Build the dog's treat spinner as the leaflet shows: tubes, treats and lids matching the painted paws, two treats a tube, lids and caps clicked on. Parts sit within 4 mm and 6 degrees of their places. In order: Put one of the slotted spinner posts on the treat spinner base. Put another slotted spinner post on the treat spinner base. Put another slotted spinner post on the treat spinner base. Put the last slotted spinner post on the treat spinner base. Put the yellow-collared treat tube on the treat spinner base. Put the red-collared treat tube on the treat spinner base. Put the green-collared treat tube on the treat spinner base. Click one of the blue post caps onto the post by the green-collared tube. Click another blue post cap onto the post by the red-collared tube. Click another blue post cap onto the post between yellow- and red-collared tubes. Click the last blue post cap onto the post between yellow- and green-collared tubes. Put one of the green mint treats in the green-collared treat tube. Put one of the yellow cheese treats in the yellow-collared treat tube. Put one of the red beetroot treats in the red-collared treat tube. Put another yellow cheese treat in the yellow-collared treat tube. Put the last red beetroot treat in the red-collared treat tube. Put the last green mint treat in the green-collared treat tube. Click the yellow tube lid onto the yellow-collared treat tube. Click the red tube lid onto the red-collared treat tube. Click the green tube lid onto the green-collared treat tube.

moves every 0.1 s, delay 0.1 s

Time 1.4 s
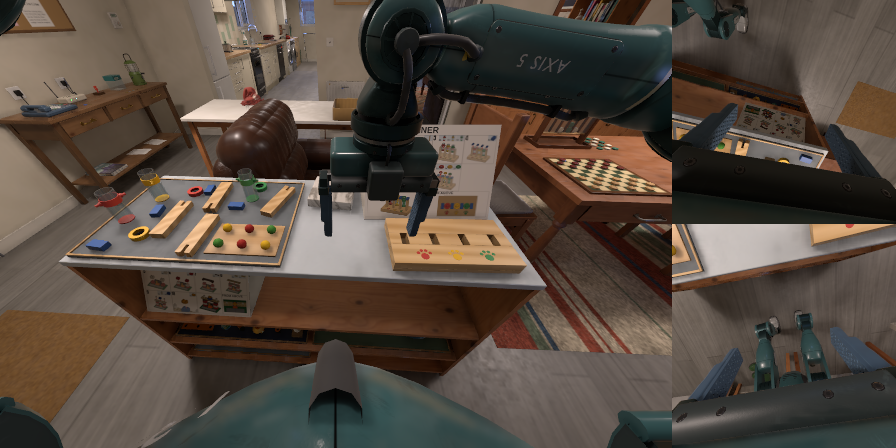C542 R510554308500600500600500501110e585510301 L365550282499600496400499499110e440487293

L469499482488499505497
L462496477484500506500
L457493472480500507497e472518509
L454488468475501508500e471523509
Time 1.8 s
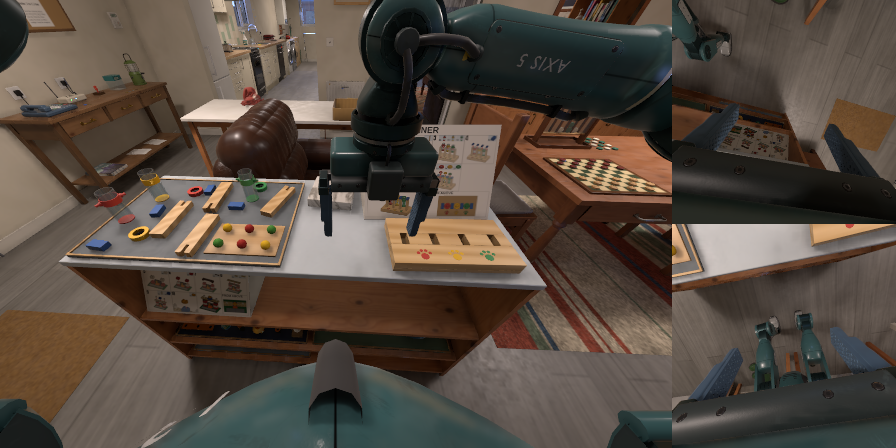C542 R510554308500600500600500501110e585510301 L350548272492596474400491499105e429494297

L454482466473501509500
L458477468471501508500
L462472470469501507496
L467469475468501506500
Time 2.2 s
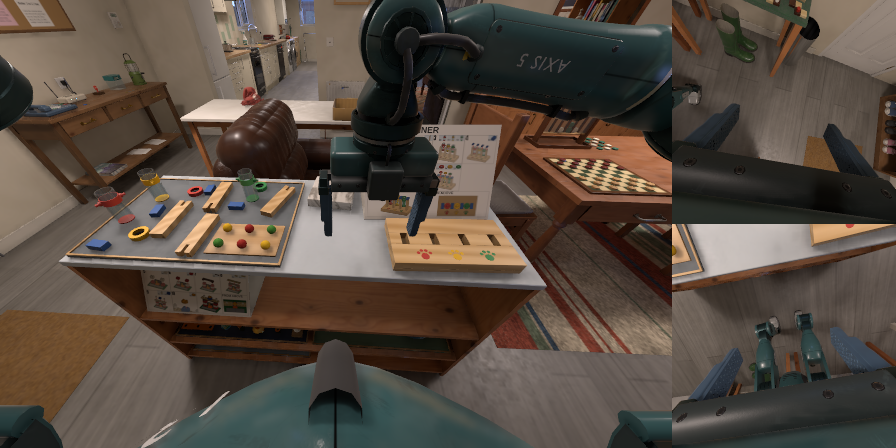C542 R510554308500600500600500501110e585510301 L333539259482576438402482506101e417506300

L472467480468501505500
L477466486469501504500
L481466490469500503497e482529500
L484466495468499502500e483530498
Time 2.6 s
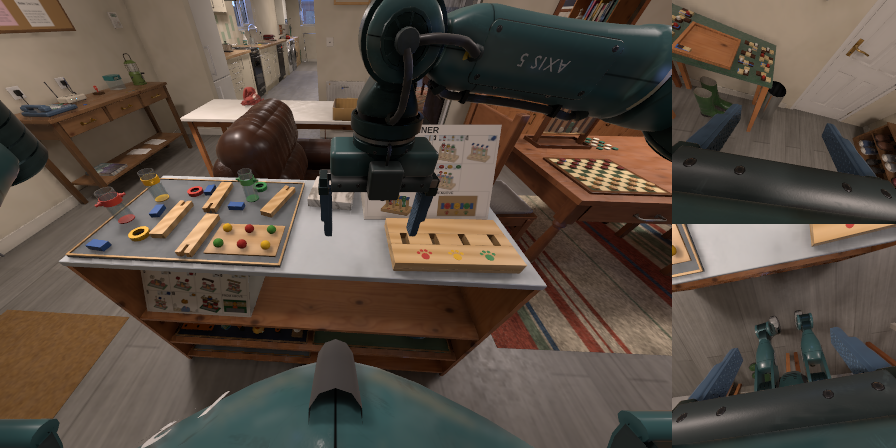C542 R510554308500600500600500501110e585510301 L323524252479540411403482515098e408519301

L487466500468498502500e481530496
L490467506468498501500
L493468509469497501497
L496469513468495501500
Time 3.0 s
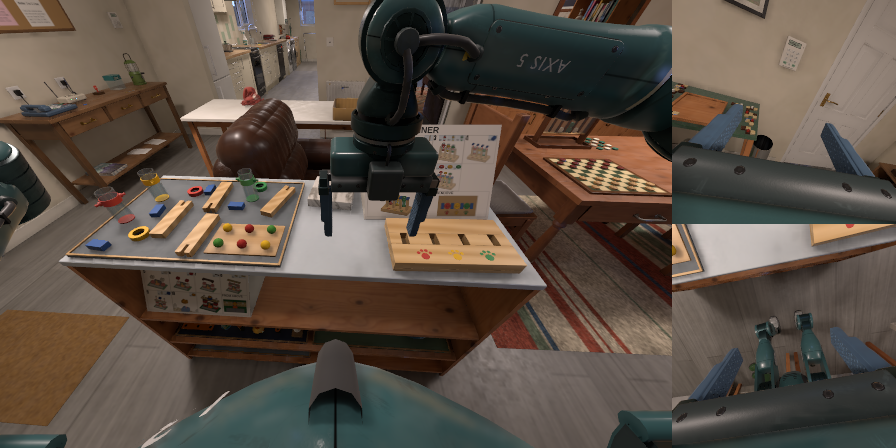C542 R510554308500600500600500501110e585510301 L319510255482496402402488519095e401532299

L498472517468494502500
L499475522469494502500
L501477525469493502496
L504480528469492503500
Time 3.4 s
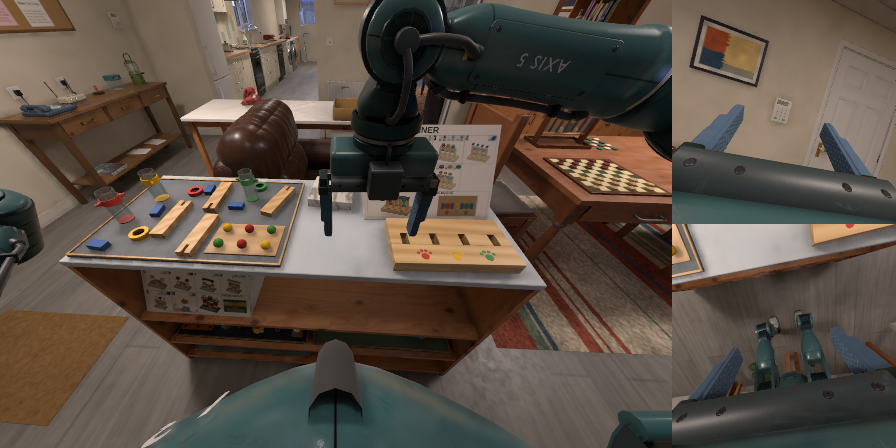C542 R510554308500600500600500501110e585510301 L318500264491453412401493513091e394543293

L506483530470491504500
L507487533470491505500
L509490535470490506497
L511494538470490507500e486514484
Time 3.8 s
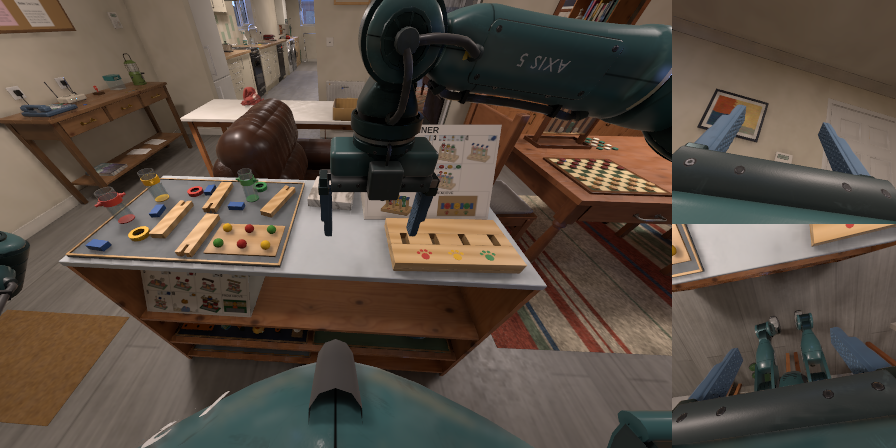C542 R510554308500600500600500501110e585510301 L321494278506420440401490503088e388553286

L513497540471490508500
L515502543471490510500
L518507544472490512496
L520512545473491513500
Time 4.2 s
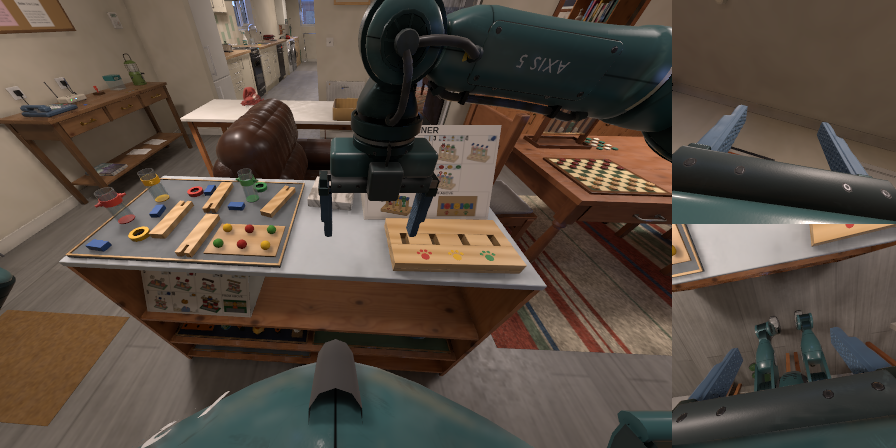C542 R510554308500600500600500501110e585510301 L327496295524405478403476495084e383557279

L523515547473492514500
L528520548473493517500
L530525548475494518496
L533529546477496519500
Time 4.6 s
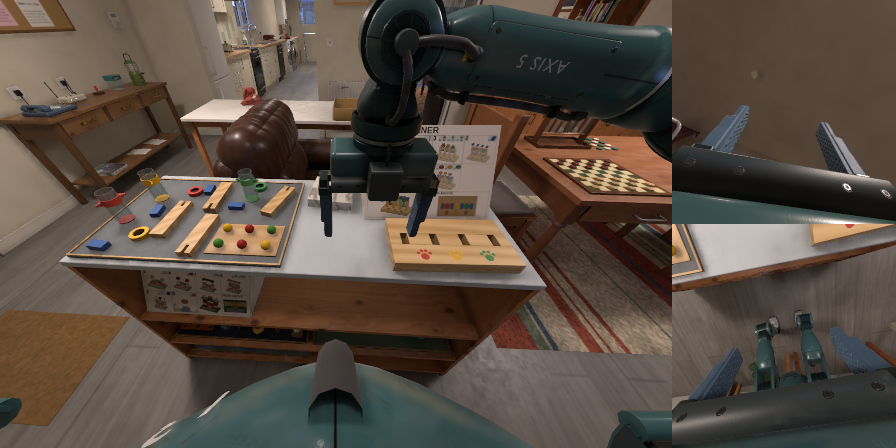C542 R510554308500600500600500501110e585510301 L338505315546413517411454499080e381561273

L535531544479498519500
L537533539481500519500
L539534536483501520496
L541535532485503520500
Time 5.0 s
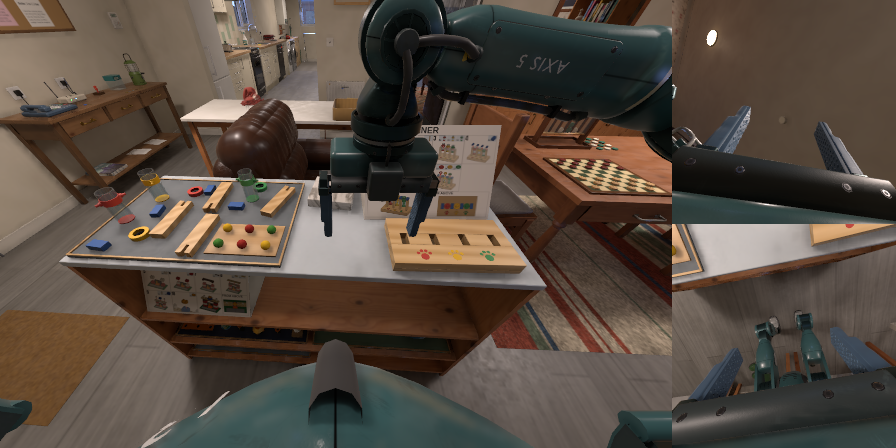C542 R510554308500600500600500501110e585510301 L353519331566436538427433514076e381563272

L542536529486504520500e505506505
L544537526487505521500e506506507
L545536524489506522497
L546535520491508522500
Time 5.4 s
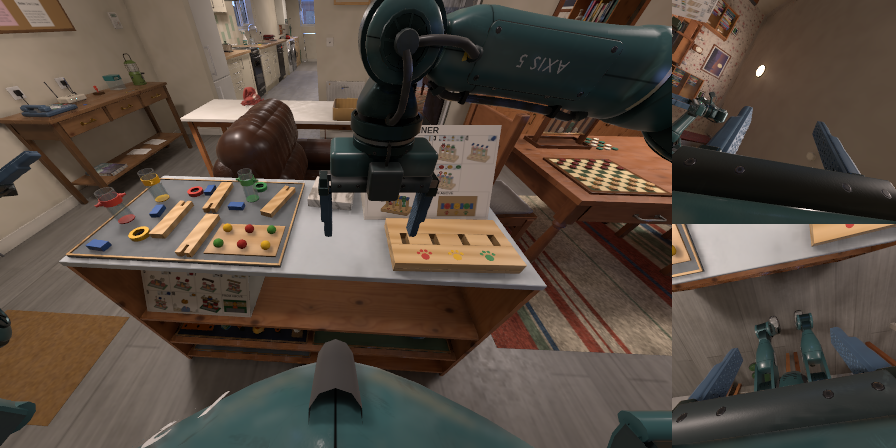C542 R510554308500600500600500501110e585510301 L371534342584466542451419532073e383566274

L547536517492509523500e503502504
L548535513494511524500e501500501
L548535510495512525496e499497501
L548534507497513526500e499495502
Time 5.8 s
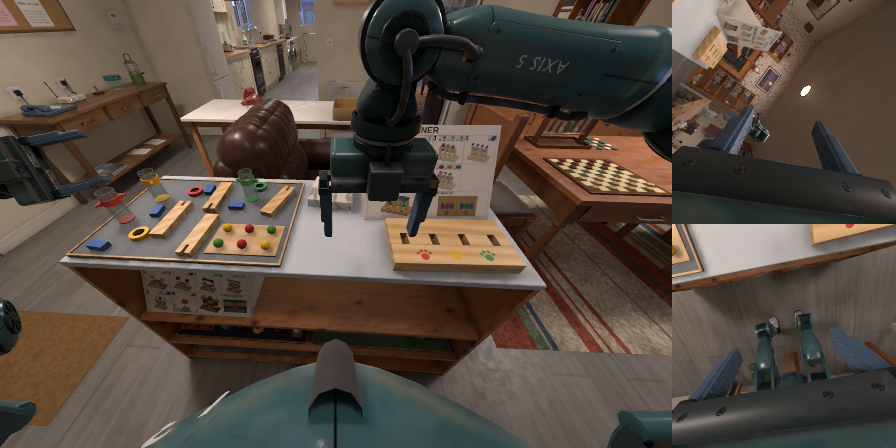C542 R510554308500600500600500501110e585510301 L388547348595496532481412544070e384566275

L547532505499514527500e498491503
L544530502501515528500e498489505
L540527500502516528496e499486507
L534524498503516527500e499484508
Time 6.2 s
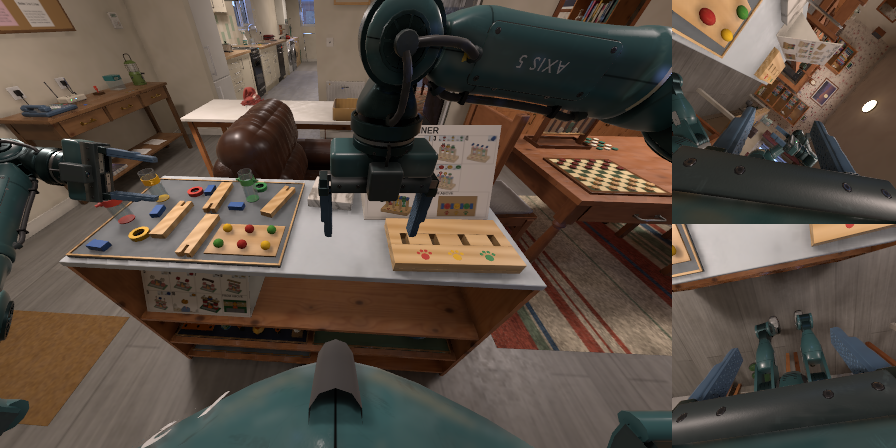C542 R510554308500600500600500501110e585510301 L408562349592538509530416544065e384562277

L528521497505516527500e500484508
L523518497507516527500e500483508
L519515498507516526497e501481509
L513512499508516526500e501479509
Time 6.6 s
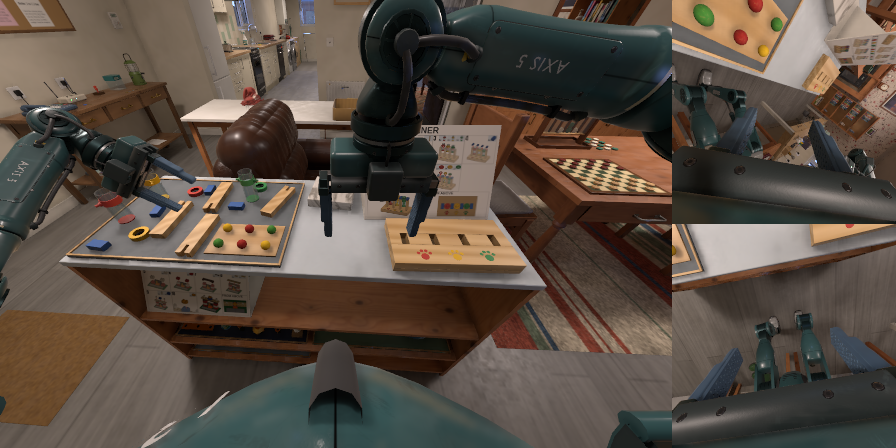C542 R510554308500600500600500501110e585510301 L418570348571570493569432526062e384555281

L509509499509516526500e502481509
L505506500510515526500e501480507
L502504501510515526497e501479506
L497500502509515524500e502480506
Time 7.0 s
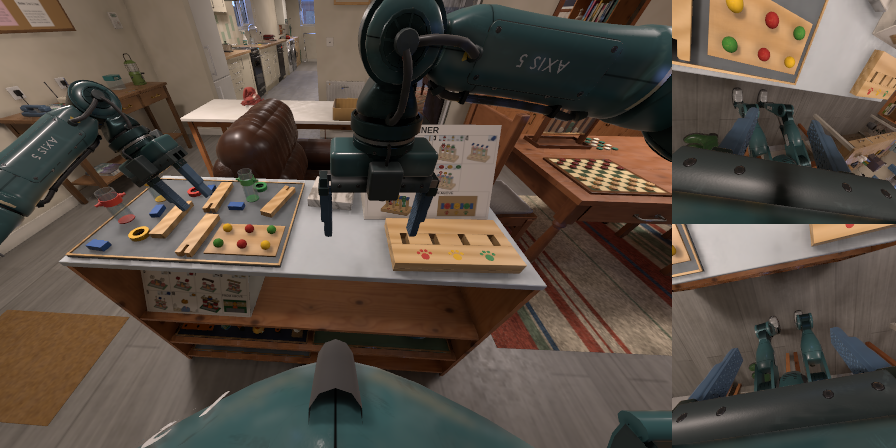C542 R510554308500600500600500501110e585510301 L420573348543590490590457504059e384549283

L495497503509514523500e501479504
L494496503508512520500e501483503
L494495503507510517500e501486502
L495495503505508513500e502489503
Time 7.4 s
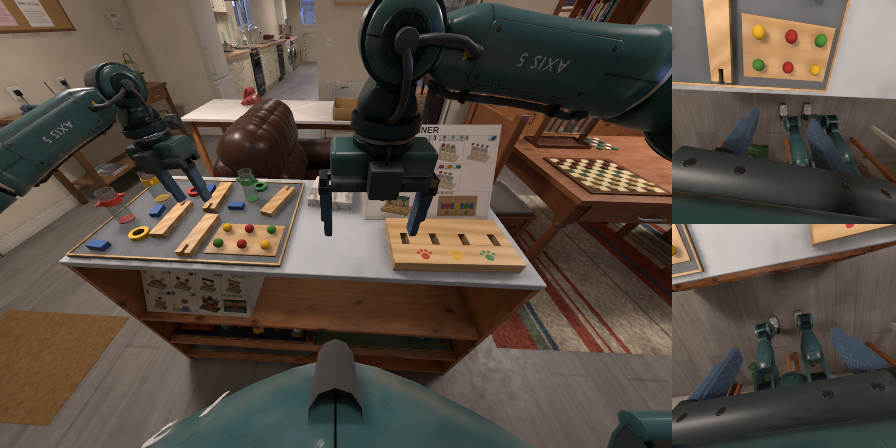C542 R510554308500600500600500501110e585510301 L417571349509600497598490480059e385539285

L496495503504506509500
L497498501502503505500
hold
hold
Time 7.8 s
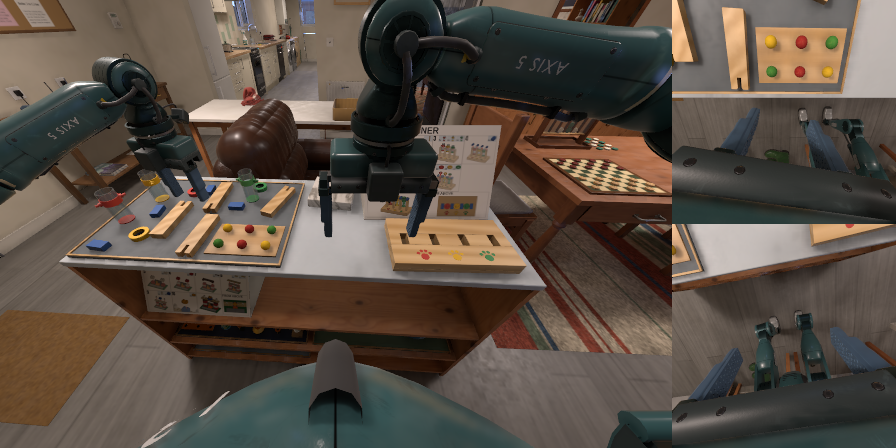C542 R510554308500600500600500501110e585510301 L416570350500600500597500475059e385537286

hold
R503497503500506500460
R506494507500515500460
R511489513500528500460
R515484519500539500461
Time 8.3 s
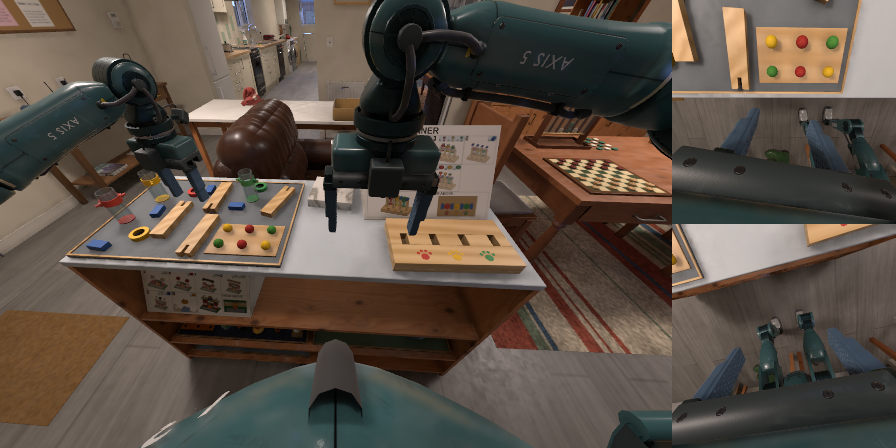C542 R512553310500600500599500487095e587509300 L416570350500600500597500475059e385537286

R519481523500547500500
R520480524500550500500e509485488
R520480522500549500500
R518481521500545500500
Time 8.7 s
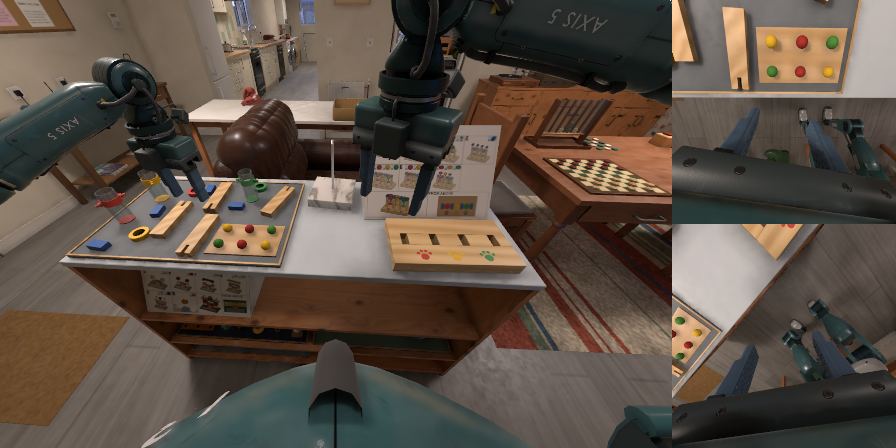C542 R520545319500600500569500428060e591504295 L416570350500600500597500475059e385537286

R513487516500533500500
R508492510500521499500
R504496504500510499500
R501498502501504500500
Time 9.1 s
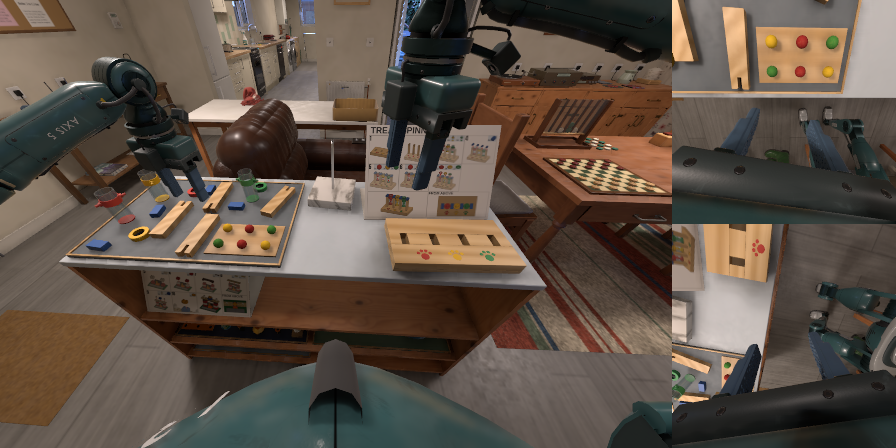C542 R524540325500600499535499406060e591502294 L416570350500600500597500475059e385537286

hold
hold
hold
B502503499
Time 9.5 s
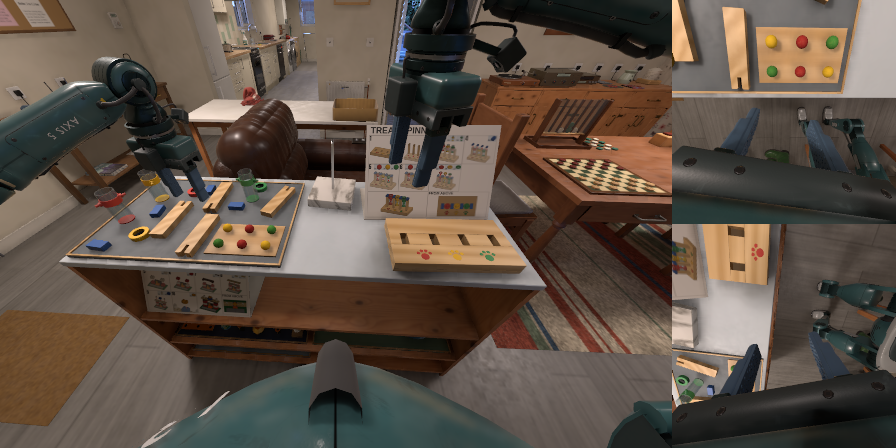C542 R525540325500600500531500405060e592501294 L416570350500600500597500475059e385537286

B507509498
B512515497
B516521496
B520526494
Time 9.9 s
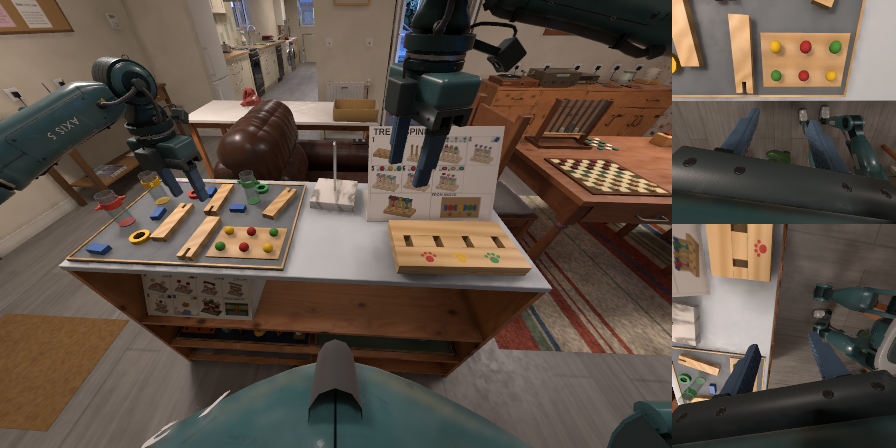C542 R525540325500600500532500405060e593501293 L416570350500600500597500475059e386537285

B524531493
B526534493
B528536493
B528536492
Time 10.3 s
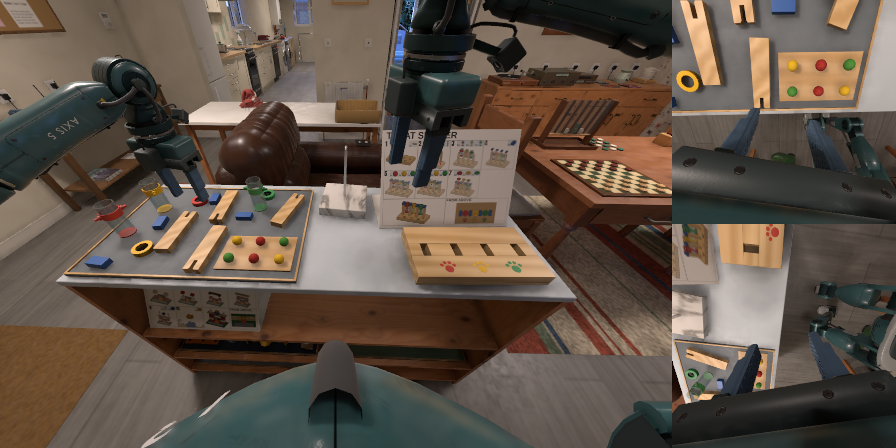C542 R525540325500600500532500405060e592501294 L416570350500600500597500475059e385537286

B529536492
B527535492
B526533493
B523530493
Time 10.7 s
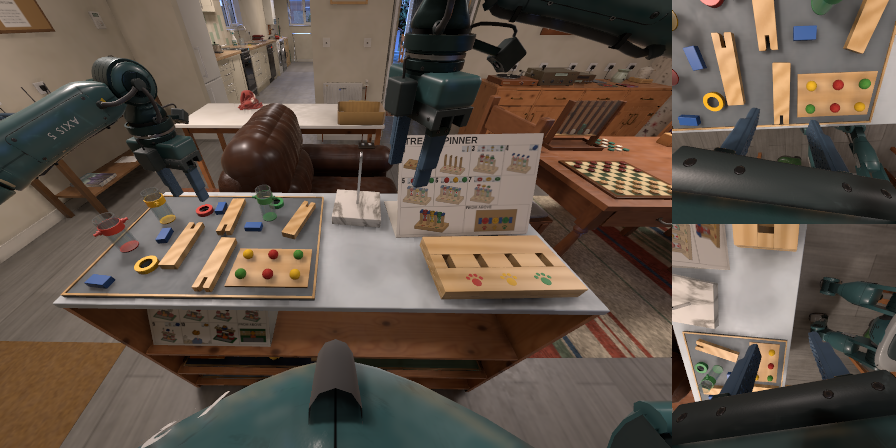C542 R525540325500600500532500405060e592501293 L416570350500600500597500475059e385537286

R501500499 B519525495
B515519496
B510514497
B506508498
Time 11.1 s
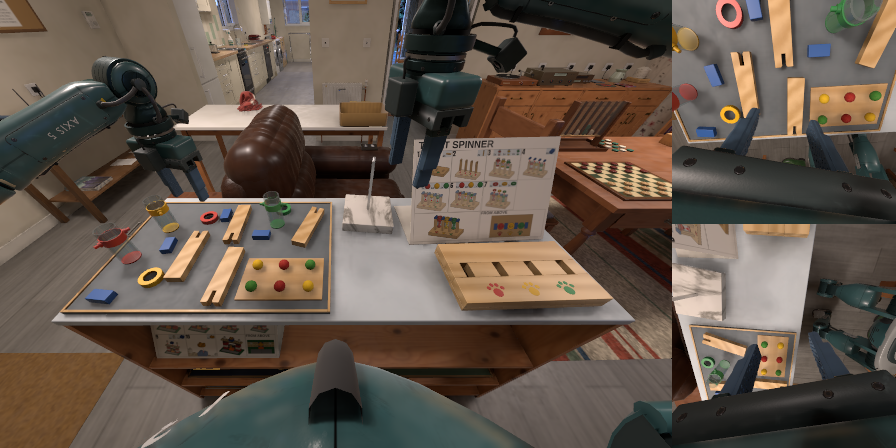C542 R525540325500600500532500405060e592501293 L416570350500600500597500475059e385537286

hold
hold
hold
hold
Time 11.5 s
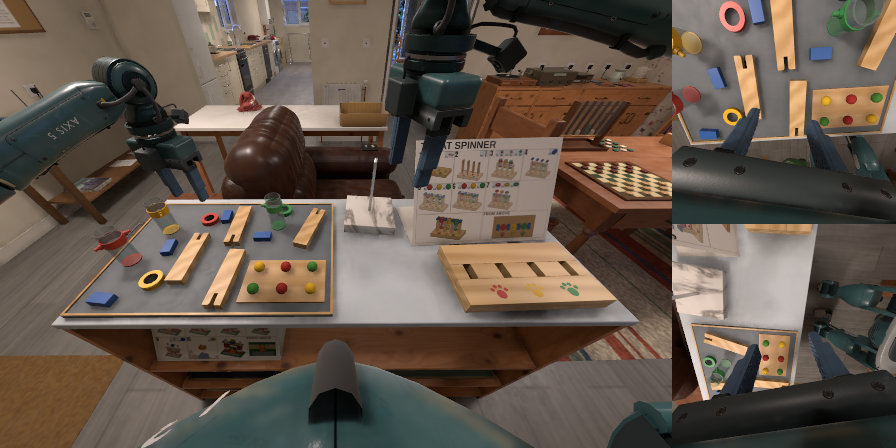C542 R525540325500600500532500405060e592501294 L416570350500600500597500475059e385537286

hold
hold
hold
L506503502
L514508505
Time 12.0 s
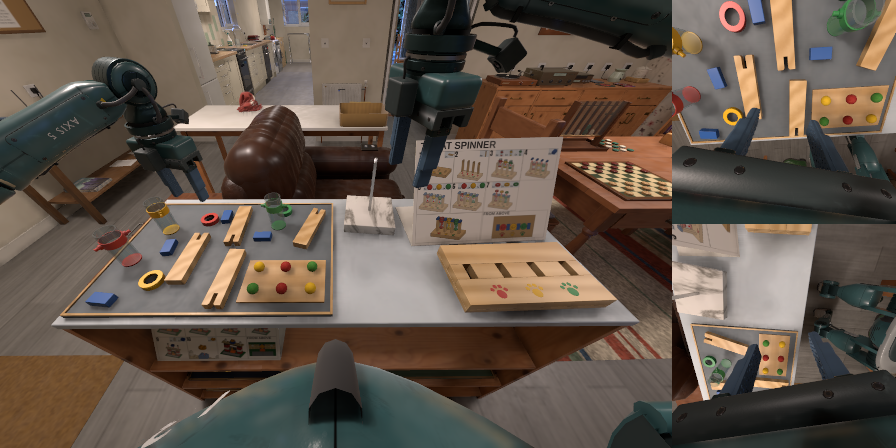C542 R525540325500600500532500405060e592501294 L417570350500600500597500475059e386537286

L528516509
L539522512500501500500
L547526515
L551529517500501500500
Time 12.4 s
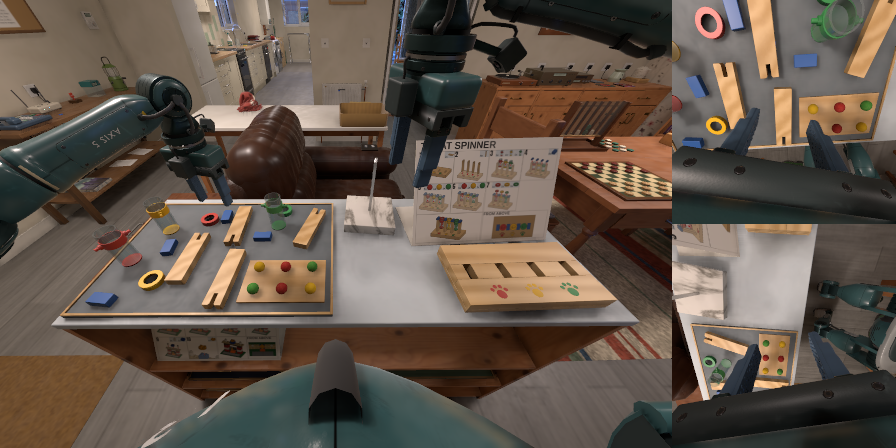C542 R525540325500600500532500405060e592501294 L431579355500600500596500474059e393541293

L552530517500501499500
L552529517500501499500
L552529517500501500500
L552529517
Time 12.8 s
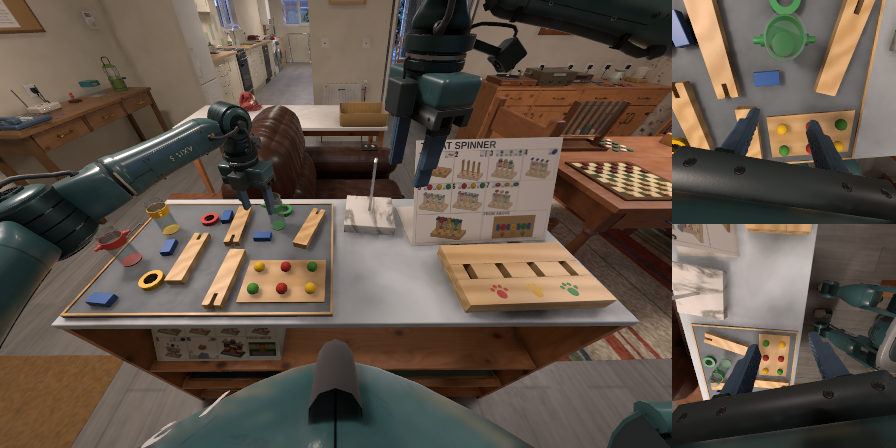C542 R525540325500600500532500405060e592501294 L452591363500600499596500472059e409545303

L549528516501501500500
L544525515
L533518511
L521512507500501500500
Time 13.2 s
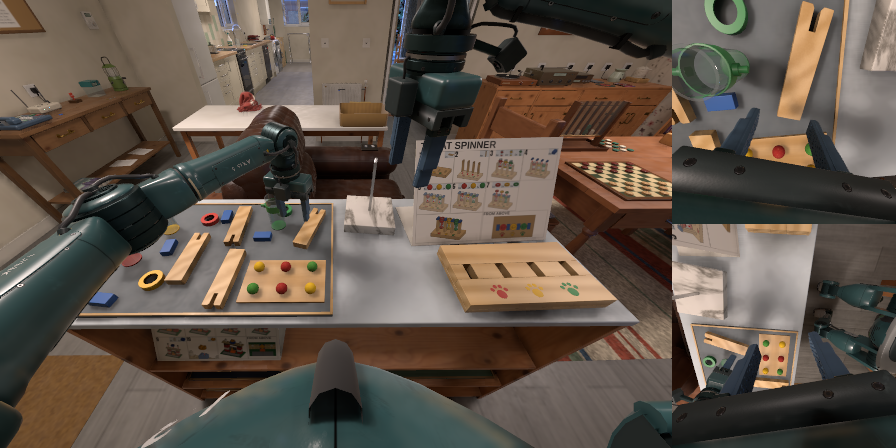C542 R525540325500600500532500405060e592501294 L469600368500600500596500471059e424548307

L509505504
L503502501
hold
hold
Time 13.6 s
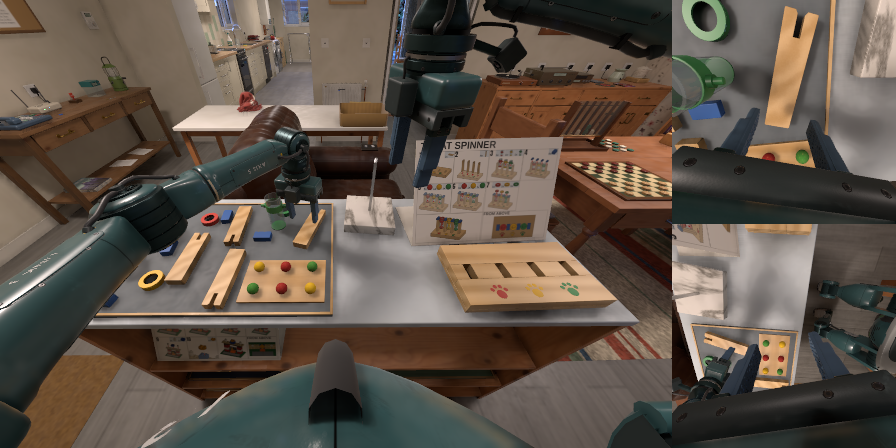C542 R525540325500600500532500405060e592501294 L473602370500600500595500470059e430549308

L499504501
L500509502500499499500
L500517504
L500523505500499500500
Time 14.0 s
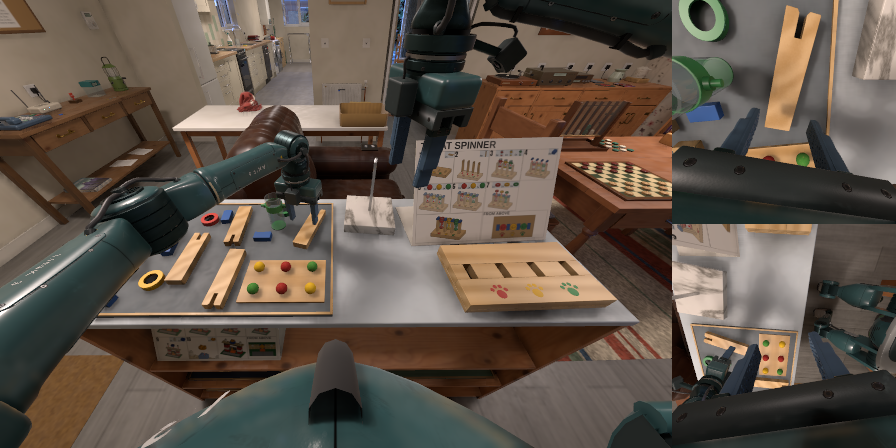C542 R525540325500600500532500405060e592501294 L472605370500600500596500471059e430550308

L500527505500499500500
L501528505501499500500
L500524504
L501520501
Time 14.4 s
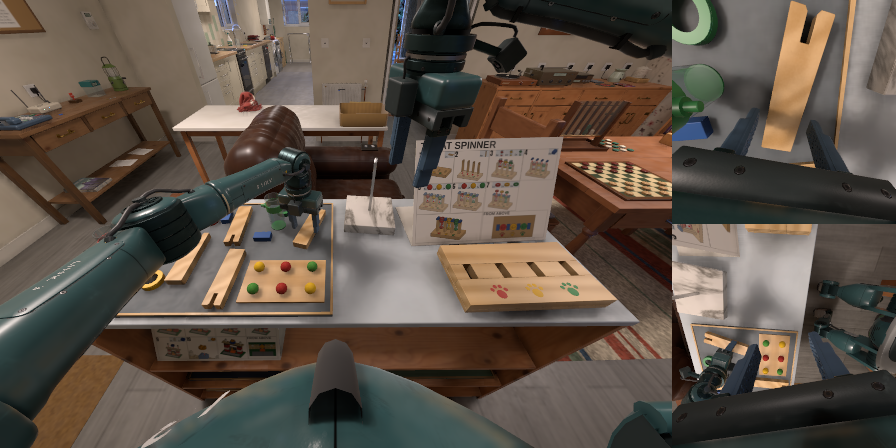C542 R525540325500600500532500405060e592501294 L472616372500600500596500472059e434554308

L500513500
L500508500
hold
hold
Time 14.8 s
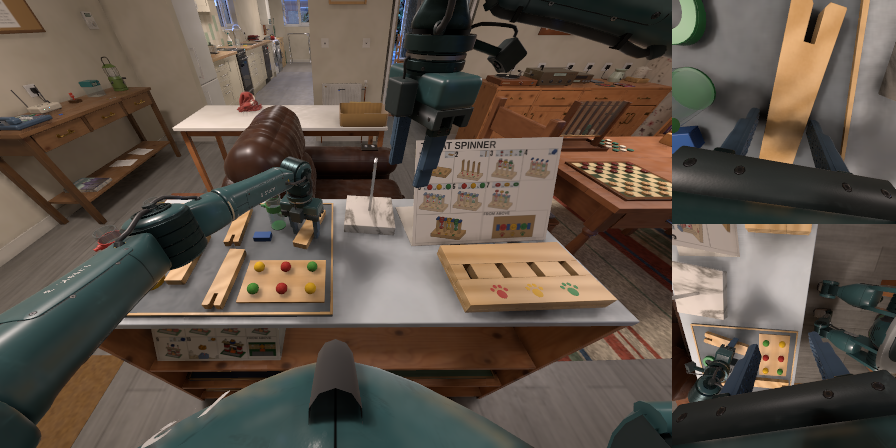C542 R525540325500600500532500405060e592501294 L472621372500600500596500472059e436556307

L500500500
L500500500500500500460
L500501500500500500460
L500501500500500500460
L500500500500500500460
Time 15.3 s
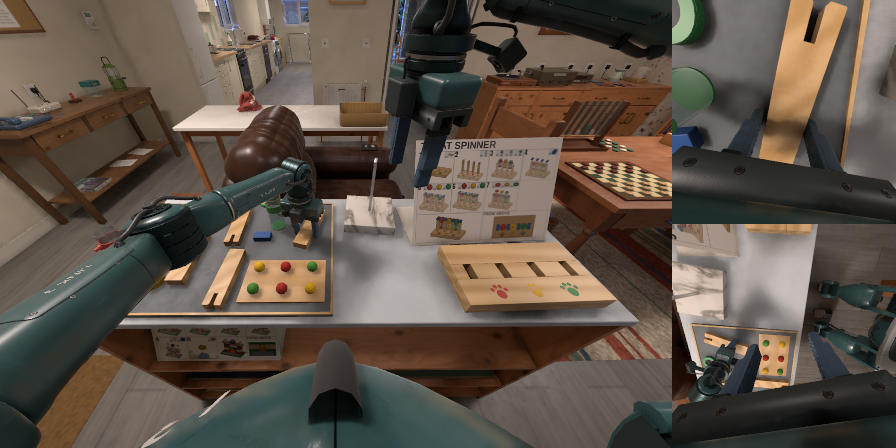C542 R525540325500600500532500405060e592501294 L472621372500600501596500472044e436556307

L500500500500500500490
L500500500500500500490
L500500500500500500490
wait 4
R494501500 L500490500
R485502500 L500478499500500499500
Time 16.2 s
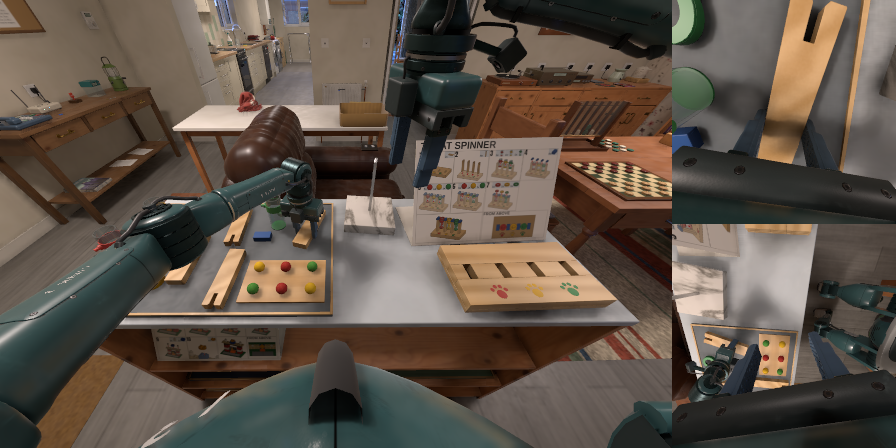C542 R524540325500600500532500405060e591501294 L472620372500600500596500472043e435556307

R471503500 L502468495503503494500
R459504500 L504465488506508488500
R450506501 L506469479510512481500
R447507501 L509475472512516476500
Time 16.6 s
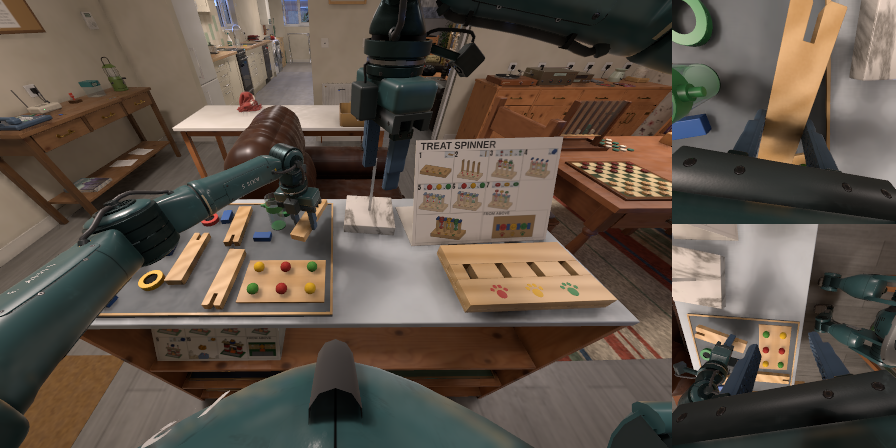C542 R509542325500600500532500405060e578500299 L474607368516598508592488462043e419555305

R450506500 L510478468515517474500
R453505500e456496506 L511476467517518472500
R463504500 L511475466520517472500
R475503500 L510475466522516473500
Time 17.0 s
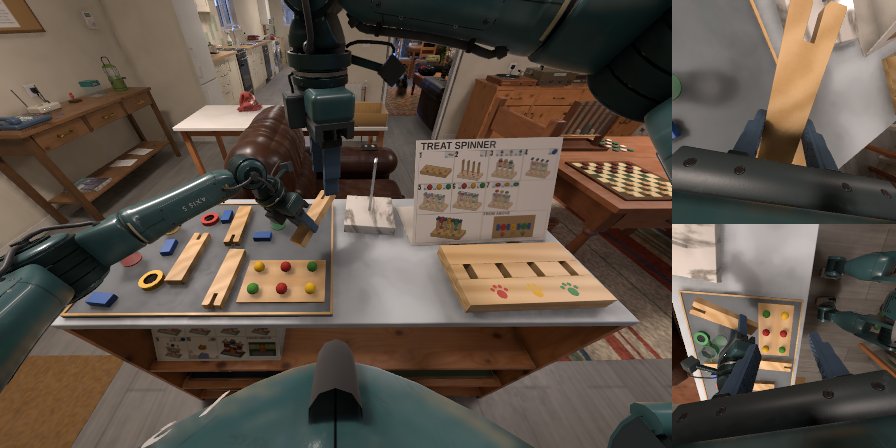C542 R490544325500600500532500405060e561499302 L479599355554582521571470436043e397563290

R488502501 L510475466524514473500
L509474466525513474500
L508474466526510474500
L507474466527508475500
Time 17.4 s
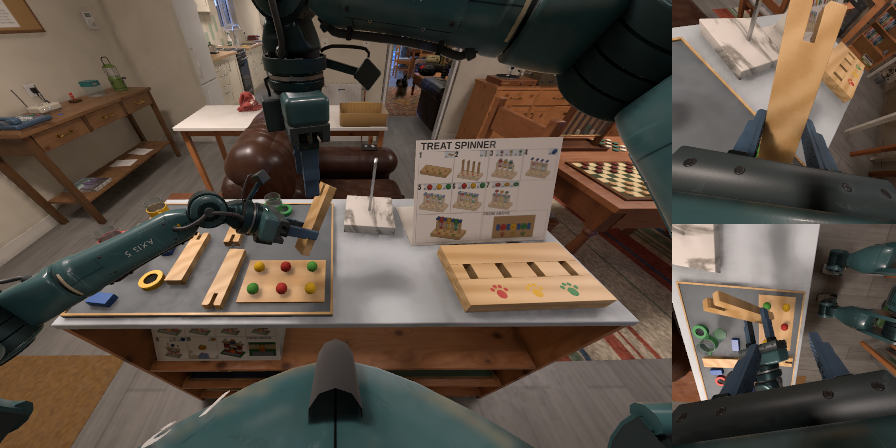C542 R486544325500600500532500405060e558500302 L484588340583547531546475414043e385570272

L506475467527506476500
L504477469526504478500
L502482476521502482500
L501488484514502488500
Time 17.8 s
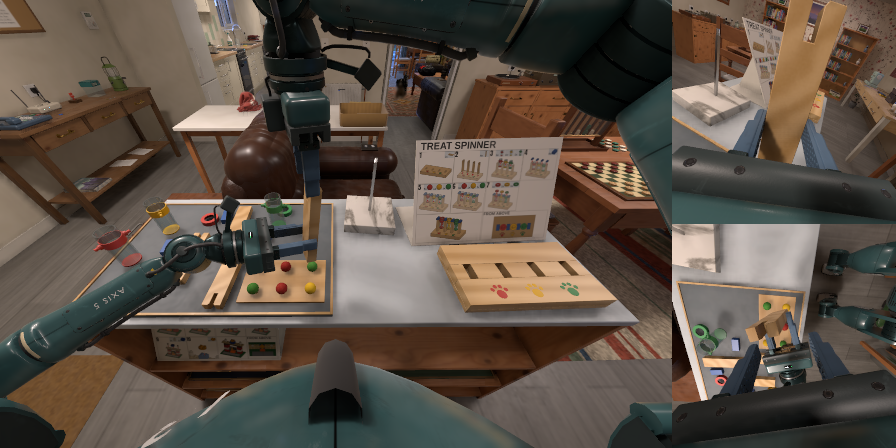C542 R487544325500600500532500405060e558500302 L487579327594507533534495406043e384583254

L501493492508501494500
R500500500
hold
hold
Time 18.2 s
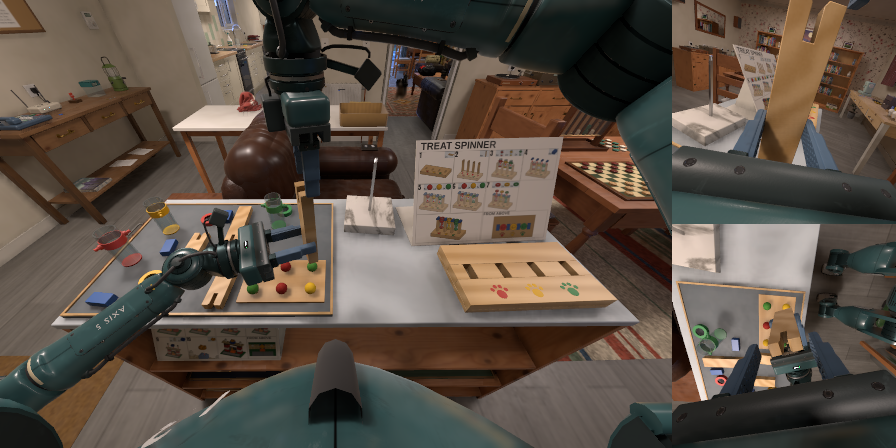C542 R486544325500600500532500405060e558500302 L487577325595500533533500405043e387588251

R496504498500497500500
R493509497501495500500
R493518497
R498525499
R500528501
